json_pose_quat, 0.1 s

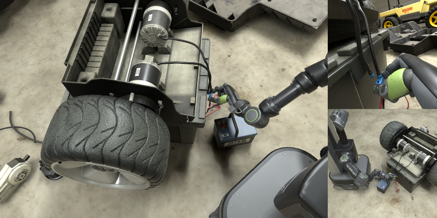R 521 -124 220, 68 47 -56, 63 -77 11, 8, tips 17 33 113, 19 64 112, 7 51 61, -12 48 55, -26 45 51. Camera 172 295 1119, 42 -23 -88, -63 -77 -10
{"arm": {"position": [0.521, -0.124, 0.220], "rotation": [0.109, -0.823, -0.323, -0.455], "gripper": 0.008, "thumb": [0.017, 0.033, 0.113], "index": [0.019, 0.064, 0.112], "middle": [0.007, 0.051, 0.061], "ring": [-0.012, 0.048, 0.055], "little": [-0.026, 0.045, 0.051]}}

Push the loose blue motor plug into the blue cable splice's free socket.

{"arm": {"position": [0.525, -0.123, 0.220], "rotation": [0.098, -0.820, -0.328, -0.459], "gripper": 0.000, "thumb": [0.020, 0.056, 0.103], "index": [0.021, 0.049, 0.108], "ring": [-0.012, 0.047, 0.055]}}
